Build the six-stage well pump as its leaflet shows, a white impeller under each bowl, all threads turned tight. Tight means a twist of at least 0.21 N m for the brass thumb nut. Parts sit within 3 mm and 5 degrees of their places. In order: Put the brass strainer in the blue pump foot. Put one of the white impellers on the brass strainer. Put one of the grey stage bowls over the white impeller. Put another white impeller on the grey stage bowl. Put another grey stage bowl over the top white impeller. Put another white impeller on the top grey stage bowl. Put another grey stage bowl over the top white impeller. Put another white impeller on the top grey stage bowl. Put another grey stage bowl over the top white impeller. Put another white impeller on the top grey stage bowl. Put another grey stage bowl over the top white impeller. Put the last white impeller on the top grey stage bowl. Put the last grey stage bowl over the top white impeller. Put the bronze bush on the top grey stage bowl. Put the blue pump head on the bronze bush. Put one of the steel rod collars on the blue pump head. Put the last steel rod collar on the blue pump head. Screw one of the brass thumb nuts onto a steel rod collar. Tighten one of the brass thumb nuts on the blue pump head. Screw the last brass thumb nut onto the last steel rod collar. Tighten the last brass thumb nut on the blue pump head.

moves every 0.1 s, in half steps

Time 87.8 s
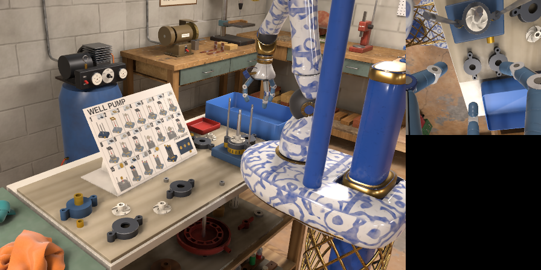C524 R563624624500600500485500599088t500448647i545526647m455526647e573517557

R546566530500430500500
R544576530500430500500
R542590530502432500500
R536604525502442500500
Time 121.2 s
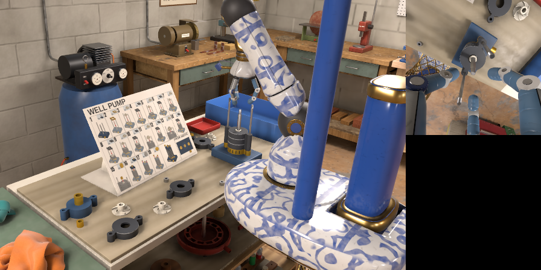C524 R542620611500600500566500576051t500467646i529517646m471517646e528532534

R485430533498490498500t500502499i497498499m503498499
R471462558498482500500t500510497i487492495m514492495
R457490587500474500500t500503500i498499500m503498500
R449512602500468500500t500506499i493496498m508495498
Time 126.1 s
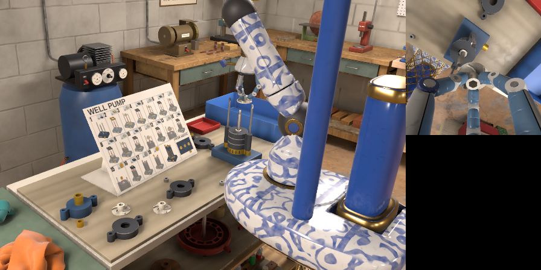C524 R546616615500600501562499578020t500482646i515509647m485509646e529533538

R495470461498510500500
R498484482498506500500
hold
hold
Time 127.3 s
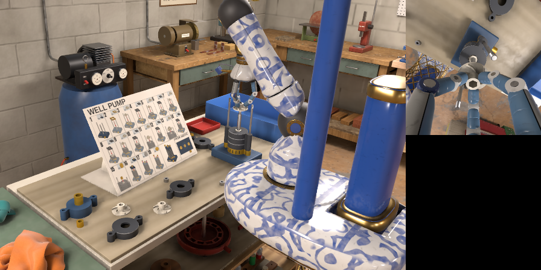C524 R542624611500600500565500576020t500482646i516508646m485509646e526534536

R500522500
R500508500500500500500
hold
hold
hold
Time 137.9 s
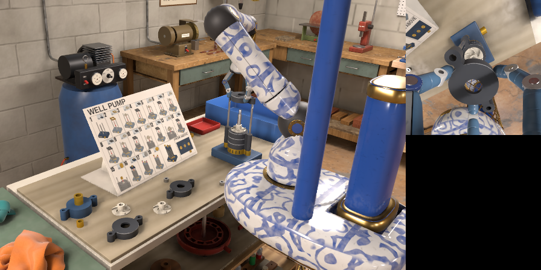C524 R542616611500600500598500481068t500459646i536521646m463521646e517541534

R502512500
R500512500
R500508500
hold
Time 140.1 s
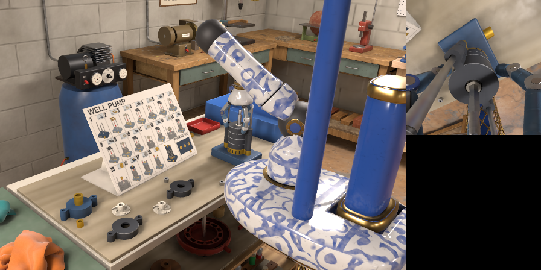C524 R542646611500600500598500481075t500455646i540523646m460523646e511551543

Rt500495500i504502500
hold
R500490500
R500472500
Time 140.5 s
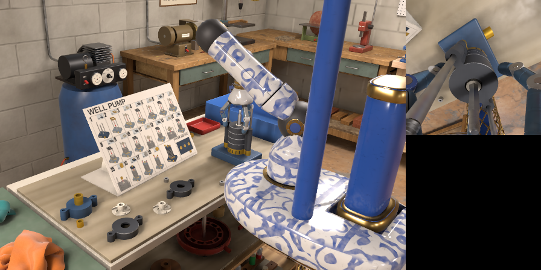C524 R542645611500600500598500481084t500450646i543525646m456525646e512551542

R500446500t500506500i495497500m505497500
R500418500t500512500i490495500m510494500
R500398500t500512500i489494500m511494500e516466471
R500388498t500511500i490494500m510494500e518466471
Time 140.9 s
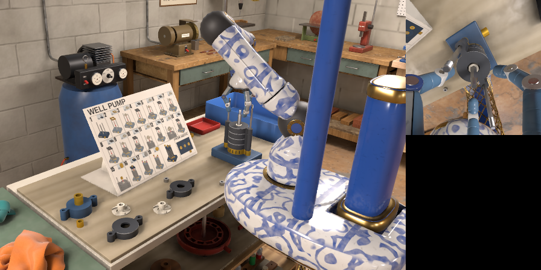C524 R542627611500600500598500481063t500461646i535520646m465520646e514545537

R498394496500498500500t500511500i490494500m510494500e518468473
R497416492t500511500i490494500m510494500
R486452479498494500500t500510500i490495500m510495500
R471490459498488500500t500506499i492495498m508496498
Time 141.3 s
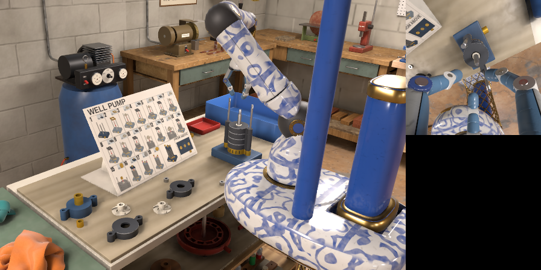C524 R541613609500600501599500483041t500473646i525514646m475514646e517539531

R457522440498482500500t500500501i499500500m501500500
R444542421500476500500t500501500i498499500m501499500
R437552410500474500500t500510496i488493495m512493495e485500412
R436554406498472500500t500502500i500500501m500500501e487504413
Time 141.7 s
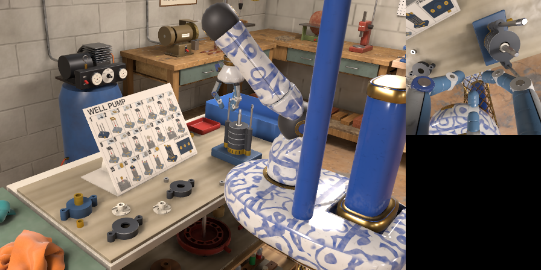C524 R529621591500600501600500501024t500479644i517510644m483510644e515537515

R436554406498472500500t500504499i495497498m505497498e493506417
R436556406498472500500t500495503i506503503m495503503
R434556404498472500500
R434556406498472500500t500497501
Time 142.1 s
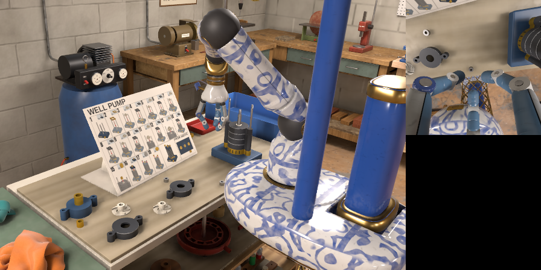C524 R517632574500600500598500519030t500477646i519511646m481511646e515539498

R436556406500472500500
R436556406500472502500
R436556406498472502500e505518438
R435554408498472502500
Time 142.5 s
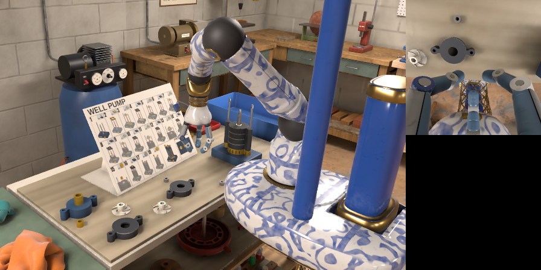C524 R502645552501600501591499541032t500476646i521512647m479512646e516542483

R434556406500472502500
R434556406500472502500
R434556406498472502500e500530452
R433554408498472502500
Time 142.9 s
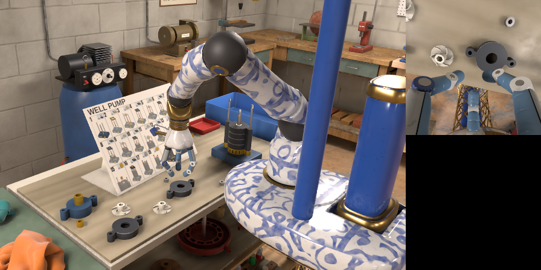C524 R490655534501600501583499556033t500476646i521512647m479512647e517548472

R439552415498474502500
R448550425498478502500
R462546449498486502500
R480540474500492502500e487528489
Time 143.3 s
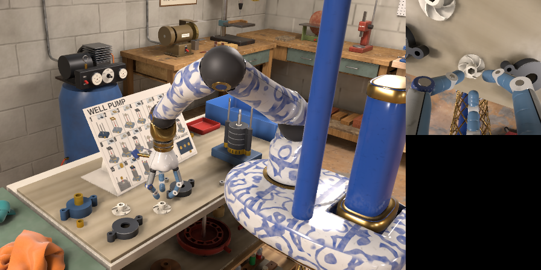C524 R479667518501600500573499569033t500476646i521512647m479512647e516554465

R493528493
R498514500
hold
R500500500
hold
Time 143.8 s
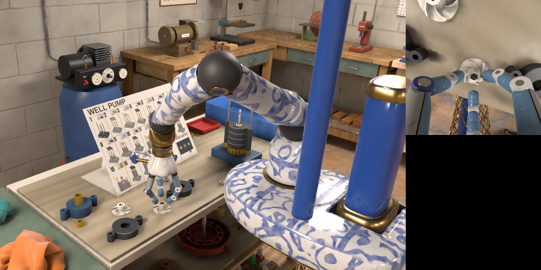C524 R479670518500600500572500569033t500476646i521512647m479512647e514557465

hold
hold
R500510502
R500520502
R500522504
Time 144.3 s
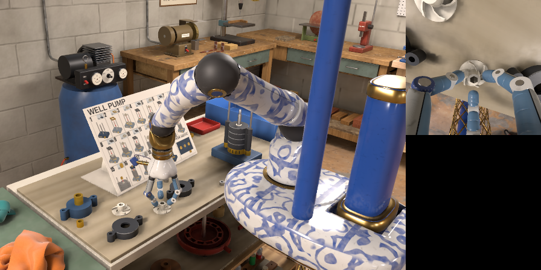C524 R478673518500600500572500569033t500476646i521512647m479512647e513558465

R500516502t500502500i498499500m502499500
R500510502t500505500i496498500m504498500
R500508502
R502506500t500505500i496498500m504497500
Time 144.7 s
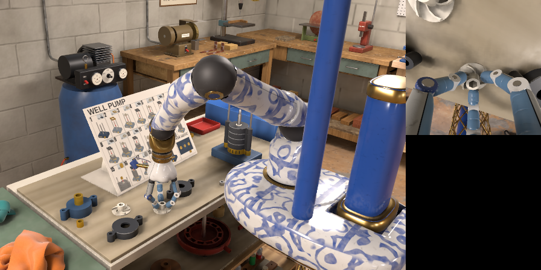C524 R478675518500600500572500569026t500480646i518511647m482511647e512560466

Rt500504500i496498500m504497500
Rt500503499i496498498m504498498
Ri496498498m504498498
R500496500
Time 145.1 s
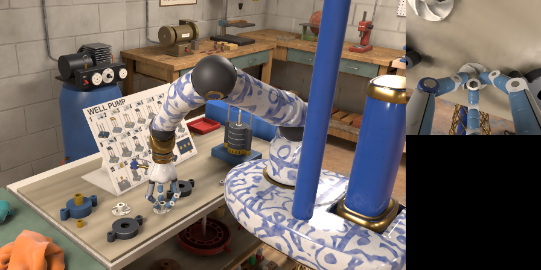C524 R479675518500600500572500569021t500482646i516509646m484509646e512560466

R500480500
R502458504
R511438517e526464502
R525426534e527456510
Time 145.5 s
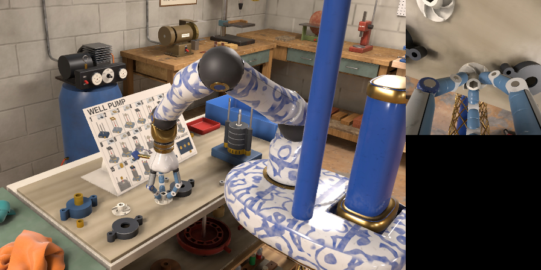C524 R480666520500600500572500569021t500482646i516509646m484509646e515555466

R545428560e522452528
R561434583500498498500e514450545
R570440594e507454555
R574438598500496498500e507456559
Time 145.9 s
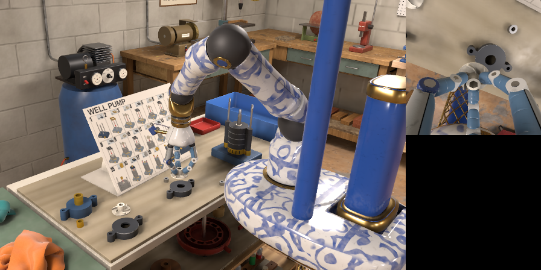C524 R490654535499600500571500570021t500482646i516509646m484509646e519544474

R574438598e509460561
R574440598500498498500e509466563
R574440598500498498500e509468563
R574440598500496498500e509472565
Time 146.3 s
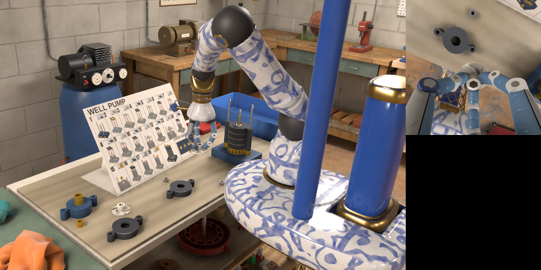C524 R507639558499600499570501572021t500482646i516509646m484509646e521536488

R574438600e508476567
R574438598502498498500i498498499m502497499e510480569
R572438598502498498500e512482571
R574438600e514484575
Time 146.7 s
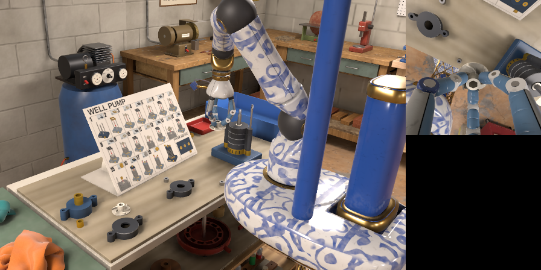C524 R521628575499600500568501573021t500482646i516509646m484509646e524531502

R574440600500498498500e514490577
R574440598500496498500e515494580
R570440596e515498580
R567442592502498500500e516500576
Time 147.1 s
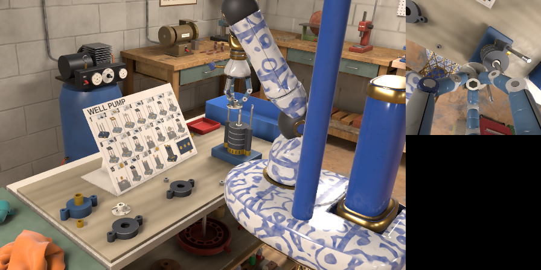C524 R537614598500600499567501574021t500482646i516509646m484509646e527529519

R558454579502498500500e512506567
R547472562
R529498537
R514516519
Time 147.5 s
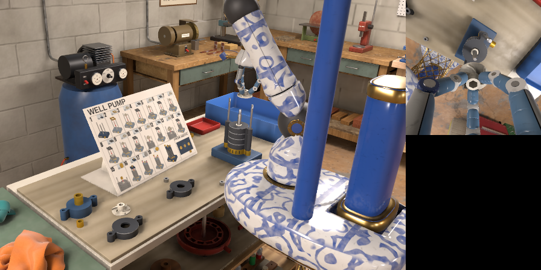C524 R546610610500600499566501575021t500482646i516509646m484509646e530530531

R503516506
R500508502
hold
Rt500503499i498499499m503499499
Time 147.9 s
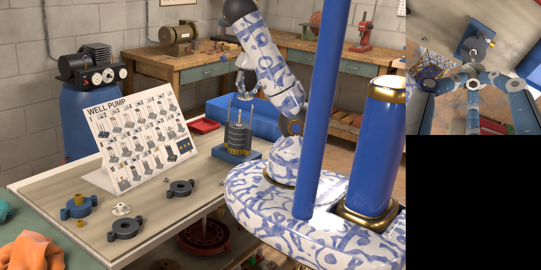C524 R546612610500600500566500575021t500482646i516509646m484509646e529531533

hold
hold
R494518501
R486538501500498500500
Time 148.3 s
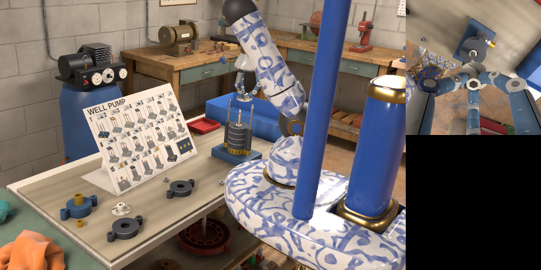C524 R545613610500600500566500575021t500482646i516509646m484509646e529532533

R482550502
R484554503
R492550501
R496540500
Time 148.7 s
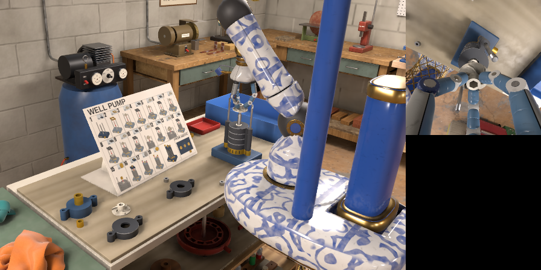C524 R542625611500600500566500575021t500482646i516509646m484509646e525535536

R500522500
hold
hold
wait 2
R500500500
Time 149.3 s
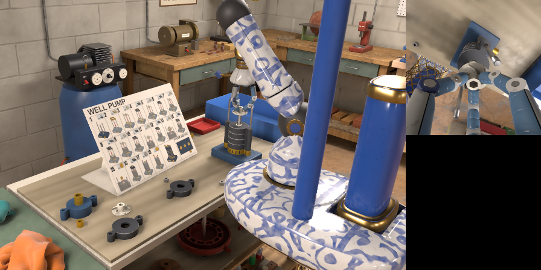C524 R542627611500600500566500575021t500482646i516509646m484509646e525535537

R500504500
R500508500
R500510500
R500512498
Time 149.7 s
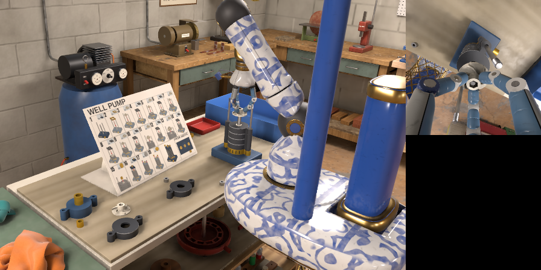C524 R542628611500600500566500575021t500482646i516509646m484509646e525536537

R500512498m503497498
R500510500
hold
hold
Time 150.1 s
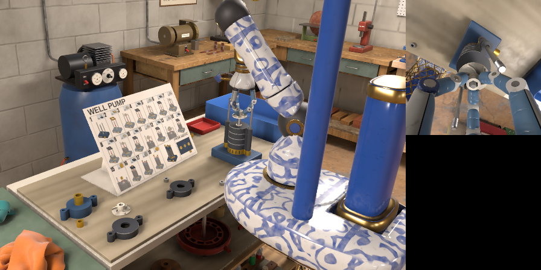C524 R542630611500600500566500575021t500482646i516509646m484509646e524536538

R500500500
hold
R500504500
R500520500e489510507
R500536500e485518513
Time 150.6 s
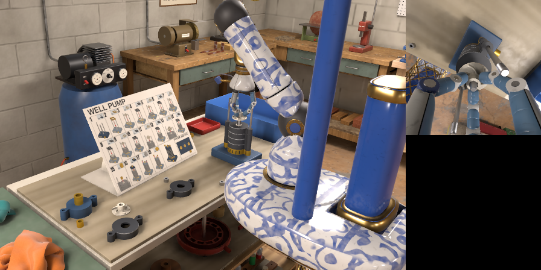C524 R542633611500600500566500575021t500482646i516509646m484509646e523537538

R500540500
R500532500t500502499i498499499m502498499
R500518500t500501500i499500500m501500500
R500508500t500499500i501500500m500501500
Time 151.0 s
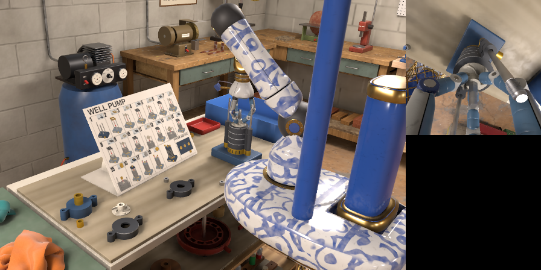C524 R542639611500600500566500575021t500482646i516509646m483509646e522540541

Rt500498500i502501500m499501500
Rt500498500i502501500m498501500
Rt500497500i503501500m498501500
Rt500496500i503502500m496502500
hold
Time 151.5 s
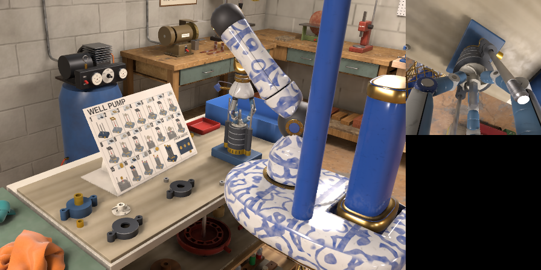C524 R542639611500600500566500575027t500478646i519511646m481511646e522540541

Rt500497500i502501500m498501500
R500484500m499501500
R500464500t500498500i502501500m498501500
R500432500t500493500i507504500m494504500
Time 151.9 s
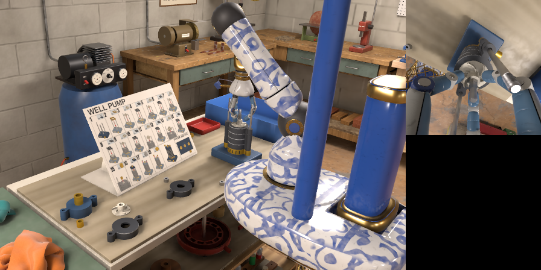C524 R542635611500600500566500575033t500475646i521512646m479512646e522539539

R500406500t500488500i511507500m489506500
R498396498500498500500t500483500i515509500m485508500e521470468
R495400494498494498500t500482500i516510500m484509500
R480424474498482498500t500484500i515509500m485509500
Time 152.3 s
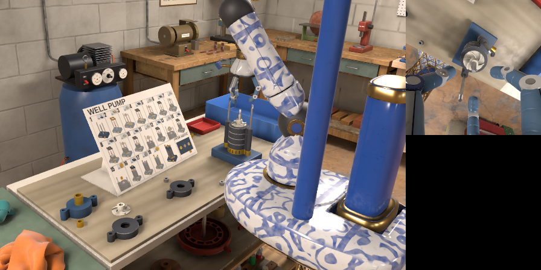C524 R542615610500600501564500577065t500459647i535520646m465520646e527532532

R464456451498468500500
R442486427498450500500
R427508410498436500500t500498500e533468420
R424534405498434500500e530476428
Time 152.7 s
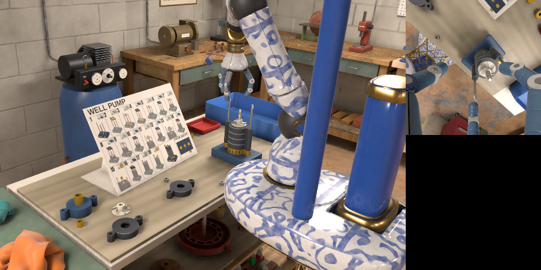C524 R531611596500600501536499593087t500449647i544526646m456526646e533525518

R429558408498436500500e524484448
R435576418498442500500e511494467
R438586423498444500500e498500478
R440590425500448502500e485506485
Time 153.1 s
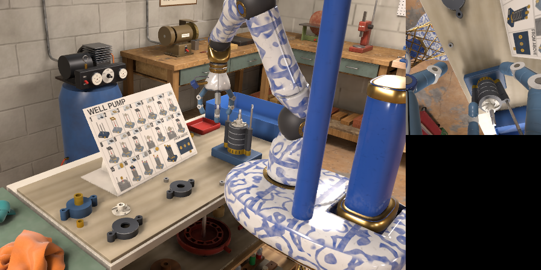C524 R517625578501600500493500600088t500448647i545526646m455526646e536524510

R440590425500448502500
R440590425500448502500
R440590425498448502500
R440592425498448502500
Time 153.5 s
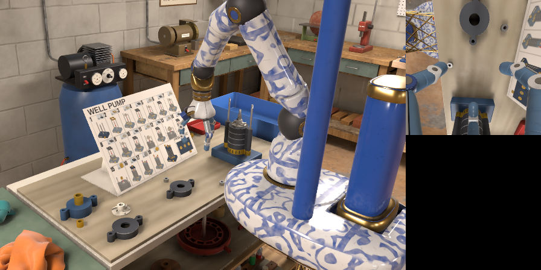C524 R505645562501600500456500590088t500448647i545526646m455526646e529527507

R442592425500448502500
R446586431500452502500
R453580440498458502500e452538498
R467566461498472502500e459536505
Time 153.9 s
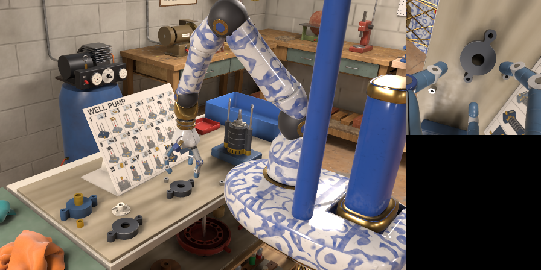C524 R494663548501600500428501569088t500448647i545526646m455526646e518535506

R483548483e471526514
R494528498500496504500e485512515
Re495504510
R500502500
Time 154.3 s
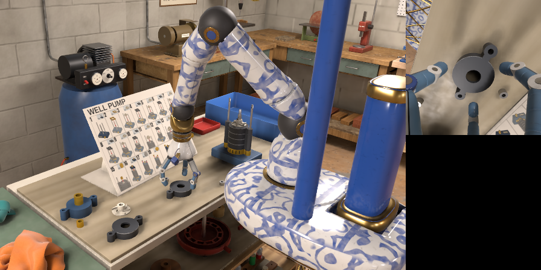C524 R491670546500600500424500565088t500448647i545526646m455526646e514539508

hold
hold
R500512500500502500500
R500524500
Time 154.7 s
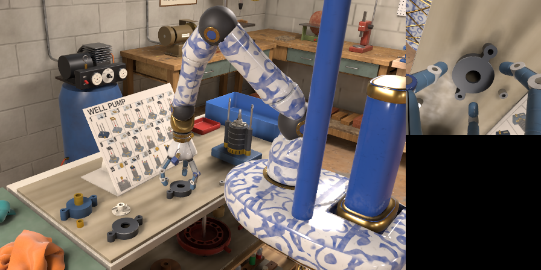C524 R491671545500600500424500565088t500448647i545526646m455526646e513539508

R500528500
R500522498500502500500t500503500i497498500m503498500
R500516500t500509500i493495500m507496500
R500510500t500512500i489494500m511494500
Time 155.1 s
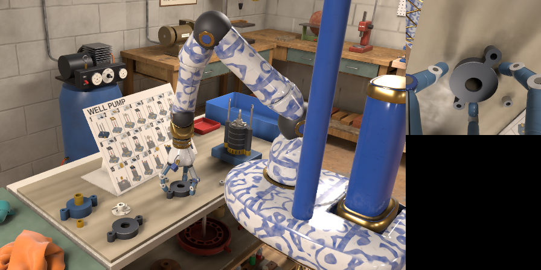C524 R491676545500600500425500566082t500451647i543525646m458525646e510542510

R500504500t500512500i490494500m510494500
Rt500503500i495497500m505497500
Rt500508498i489493497m512493497
Rt500514496i481489494m519488494
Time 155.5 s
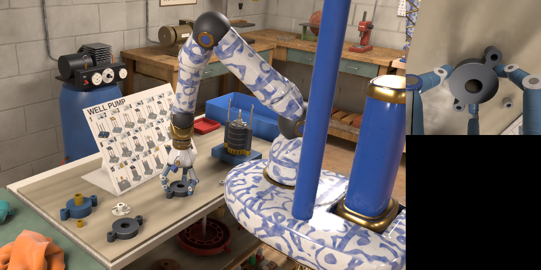C524 R491677545500600500425500566069t500458647i537521646m463521646e510542511

R500498500t500516496i480489494m520488494
R500482500
R502460502
R509434511500508500500
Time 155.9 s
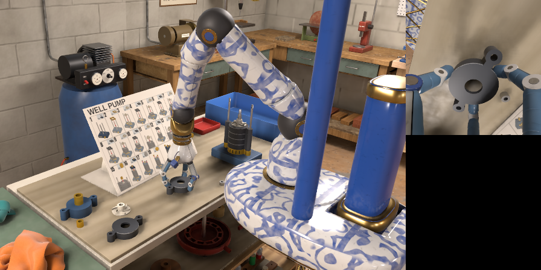C524 R492671546500600500425500566068t500458646i536521646m464521646e512540509

R520414524500520500500
R536406545500538500500
R551408564500550498500
R558410573498558498500e544468498
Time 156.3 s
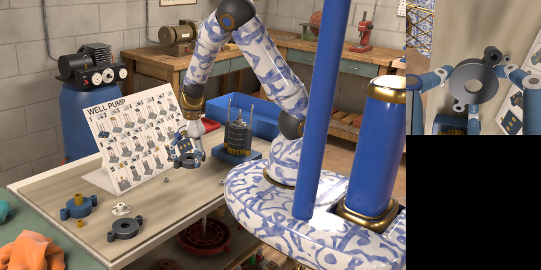C524 R500652556499600500447500585068t500458646i536521646m464521646e524530507

R558410575500560498500
R558410573500560498500
R558410573500560498500
R560410575500560498500
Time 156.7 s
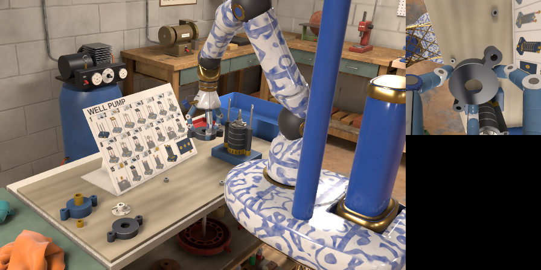C524 R510636569499600499482500598068t500458646i536521646m464521646e533525508

R558410575500560498500e512494505
R558410575500560498500e499500508
R558412575500560498500
R563420582500558498500
